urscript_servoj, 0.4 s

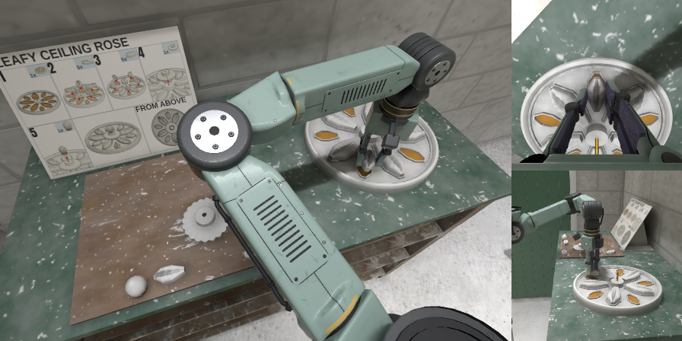R joints -29 107 80 113 70 92 130, 598 -223 68, 0 0 -100, 59 81 0, 29. Torso joints 618. Base. Camera 296 145 553, 57 -15 -80, -29 -96 -2
servoj([-0.4987, 1.8745, 1.3964, 1.9776, 1.2265, 1.6080, 2.2629])
rq_move(193)
set_torso([0.618])
set_base([0.000, 0.000, 0.0000])

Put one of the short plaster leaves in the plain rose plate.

servoj([-0.5030, 1.8785, 1.4142, 1.9863, 1.2310, 1.5867, 2.2617])
rq_move(255)
